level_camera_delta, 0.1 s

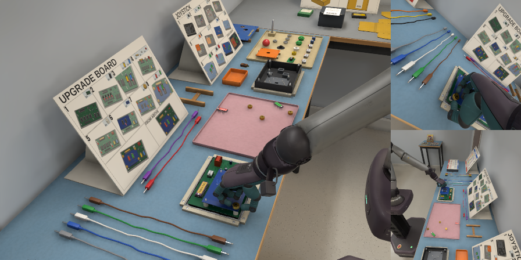R 80 665 625, 2 100 0, -92 1 39, 11, tips 18 28 107, 18 65 108, 7 43 73, -10 41 63, -22 40 57. Base. Camera 693, -2 57 82, 100 3 0

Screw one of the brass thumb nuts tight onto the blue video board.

R499498500499464501500t499500500i500500500m500500500r500500502l500500502 B500500500
